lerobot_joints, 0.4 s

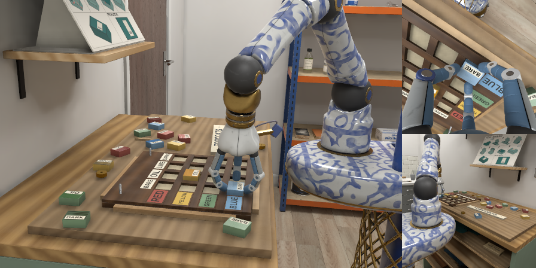R joints -54 38 2 84 -9 67 -30, 365 386 57, 2 -20 -98, 0 98 -20, 39, tips 0 -27 146, 25 13 146, -24 12 146. Torso joints 544. Base. Camera 334 1241 418, 12 -95 -28, -99 -14 3
{"j1.pos": -54.1, "j2.pos": 38.2, "j3.pos": 2.1, "j4.pos": 84.2, "j5.pos": -9.4, "j6.pos": 66.8, "j7.pos": -29.9, "grip.pos": 28, "thumb_x.pos": 0.0, "thumb_y.pos": -26.9, "thumb_z.pos": 146.0, "index_x.pos": 25.4, "index_y.pos": 13.3, "index_z.pos": 146.3, "middle_x.pos": -24.1, "middle_y.pos": 12.4, "middle_z.pos": 146.3, "t1.pos": 543.6, "forward.pos": 0.0, "left.pos": 0.0, "turn_left.pos": 0.0}

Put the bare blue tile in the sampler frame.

{"j1.pos": -54.3, "j2.pos": 37.8, "j3.pos": 2.1, "j4.pos": 83.6, "j5.pos": -9.5, "j6.pos": 67.8, "j7.pos": -29.7, "grip.pos": 33, "thumb_x.pos": 0.0, "thumb_y.pos": -30.7, "thumb_z.pos": 146.0, "index_x.pos": 27.4, "index_y.pos": 15.3, "index_z.pos": 146.3, "middle_x.pos": -27.1, "middle_y.pos": 15.4, "middle_z.pos": 146.3, "t1.pos": 543.6, "forward.pos": 0.0, "left.pos": 0.0, "turn_left.pos": 0.0}
